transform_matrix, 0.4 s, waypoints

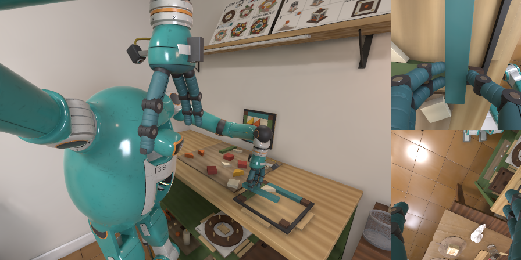R 327 -250 451, 0 0 -100, 0 100 0, 126, tips 0 -75 146, 12 74 147, -12 74 147. L 429 237 71, -6 -11 -99, -35 -93 12, 25, tips 0 22 145, 12 -20 147, -12 -20 147. Base. Camera 472 -506 534, -38 88 -28, 92 39 0
right matrix: -1.000 0.003 0.000 0.327 0.003 1.000 0.000 -0.250 0.000 0.000 -1.000 0.451; gripper: 0.126; thumb: 0.000 -0.075 0.146; index: 0.012 0.074 0.147; middle: -0.012 0.074 0.147
left matrix: 0.933 -0.355 -0.060 0.429 -0.359 -0.927 -0.107 0.237 -0.017 0.121 -0.992 0.071; gripper: 0.025; thumb: 0.000 0.022 0.145; index: 0.012 -0.020 0.147; middle: -0.012 -0.020 0.147
base: 0.000 0.000 0.000

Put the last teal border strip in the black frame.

right matrix: -1.000 0.003 -0.001 0.327 0.003 1.000 0.001 -0.250 0.001 0.001 -1.000 0.451
left matrix: 0.887 -0.459 -0.058 0.452 -0.462 -0.879 -0.117 0.197 0.003 0.131 -0.991 0.063; gripper: 0.010; thumb: 0.000 0.012 0.142; index: 0.012 -0.013 0.145; middle: -0.012 -0.013 0.145
